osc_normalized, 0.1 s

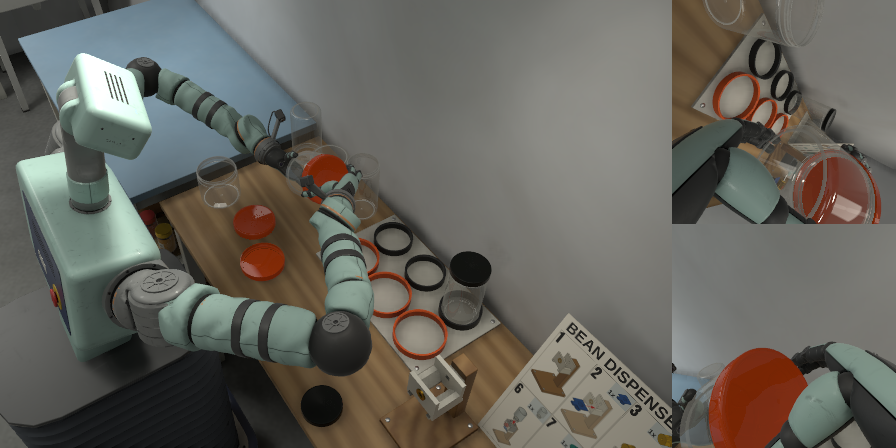R 507 -67 265, -4 85 -52, 100 7 4, 81, tips 12 -19 99, 18 93 101, 4 93 103. L 502 8 232, 1 -88 48, -33 45 83, 81, tips 13 10 103, 17 -94 100, 4 -94 103. Base. Camera 7 -872 1173, 37 57 -74, 84 -54 0

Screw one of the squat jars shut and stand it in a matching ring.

[-0.005, 0.004, -0.002, -0.001, 0.228, -0.127, -1.00, 0.000, 0.000, 0.000, 0.000, 0.000, 0.000, 0.000, 0.000, 0.000, 0.000, 0.000, 0.000, 0.000, 0.000, 0.000, -0.91, 0.000, 0.000, 0.000, 0.000, 0.000, 0.000, 0.000, 0.000, 0.000, 0.000, 0.000, 0.000]
